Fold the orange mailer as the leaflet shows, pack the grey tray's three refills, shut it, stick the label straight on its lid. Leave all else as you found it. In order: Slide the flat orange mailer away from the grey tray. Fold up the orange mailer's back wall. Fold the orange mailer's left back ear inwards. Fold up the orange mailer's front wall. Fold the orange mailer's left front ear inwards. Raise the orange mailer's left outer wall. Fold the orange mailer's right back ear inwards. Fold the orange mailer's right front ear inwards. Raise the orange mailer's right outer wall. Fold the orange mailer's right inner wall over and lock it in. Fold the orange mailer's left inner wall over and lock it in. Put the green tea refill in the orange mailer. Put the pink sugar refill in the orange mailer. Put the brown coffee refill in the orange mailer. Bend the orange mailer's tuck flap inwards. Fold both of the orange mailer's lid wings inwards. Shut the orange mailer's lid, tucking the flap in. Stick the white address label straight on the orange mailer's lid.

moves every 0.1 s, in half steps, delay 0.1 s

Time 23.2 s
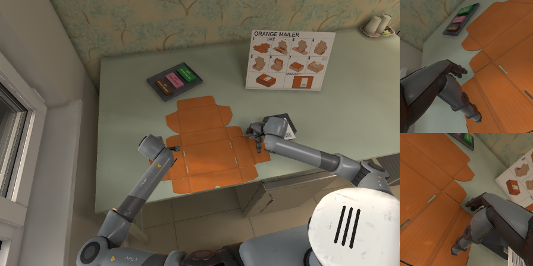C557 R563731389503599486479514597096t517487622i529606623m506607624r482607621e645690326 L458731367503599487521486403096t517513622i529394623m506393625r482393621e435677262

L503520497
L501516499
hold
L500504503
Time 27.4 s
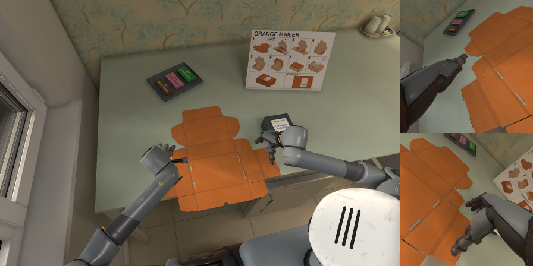C557 R567716367502599484467516593096t517487622i529606623m506607625r482607621e658684318 L468716348515597481524478406027t558397574i533358598m506347602r478355597e430664250

R467494485493468510500 L499470516483486469500i500499499
R467494485493468510500 L497470517483486469500i500499499
R467496485492466509500 L496470518484484470500
R467496485492466509500 L493474518484484470500i500499498
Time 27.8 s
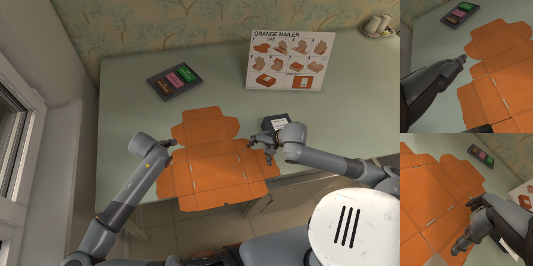C557 R560715363501598479444518581096t517487622i529606623m506607625r482607621e656684320 L468710351539588473528461412027t558397574i533359599m506347602r478356597e430665255

R469498486490466510500 L492476520484484470500
R470498485490466510500 L492480520483484469500
R471500481492466509500e489498514 L492484520484484468500i500499499
R473500476493466510500 L492488520485484469500i500499499
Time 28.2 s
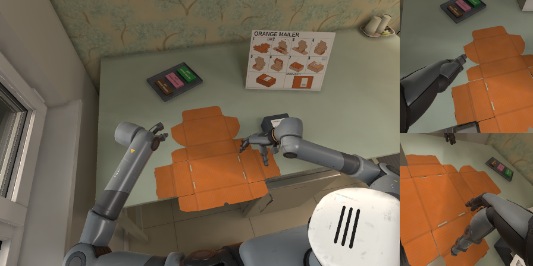C557 R554715359501596472424519562096t517487622i529606623m506607625r482607621e653685323 L467704355561573469527444422027t558397574i533360600m506347602r478356597e432668261

R476502476492468509500 L492490517484484470500
R476502476492468509500 L490492516484486470500i500498497
R476504473492466509500 L489494517484486470500i500499498
R477506475492466509500 L487496516484484470500i500498497
